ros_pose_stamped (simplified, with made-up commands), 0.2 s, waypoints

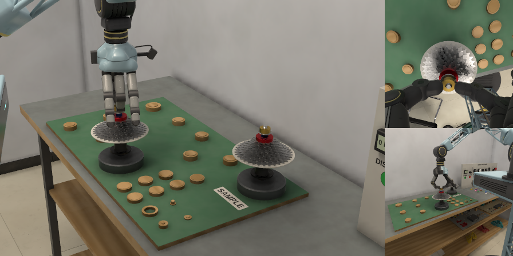R 433 364 184, -1 0 -100, -3 -100 0, 19, tips 0 -22 158, 30 117 163, 0 20 160, -30 117 163. Camera 300 -976 740, 22 88 -42, 97 -24 1
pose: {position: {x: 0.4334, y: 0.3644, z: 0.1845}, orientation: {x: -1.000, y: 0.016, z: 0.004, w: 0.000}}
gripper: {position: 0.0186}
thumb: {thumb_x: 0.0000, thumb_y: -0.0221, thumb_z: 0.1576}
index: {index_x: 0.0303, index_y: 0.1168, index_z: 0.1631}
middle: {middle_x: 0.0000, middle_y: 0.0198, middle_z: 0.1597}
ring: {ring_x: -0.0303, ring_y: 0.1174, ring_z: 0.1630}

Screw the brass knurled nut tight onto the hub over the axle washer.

pose: {position: {x: 0.4334, y: 0.3650, z: 0.1844}, orientation: {x: -1.000, y: 0.016, z: 0.004, w: 0.000}}
gripper: {position: 0.0036}
thumb: {thumb_x: 0.0000, thumb_y: -0.0196, thumb_z: 0.1564}
index: {index_x: 0.0303, index_y: 0.1120, index_z: 0.1670}
middle: {middle_x: 0.0000, middle_y: 0.0154, middle_z: 0.1578}
ring: {ring_x: -0.0303, ring_y: 0.1118, ring_z: 0.1665}
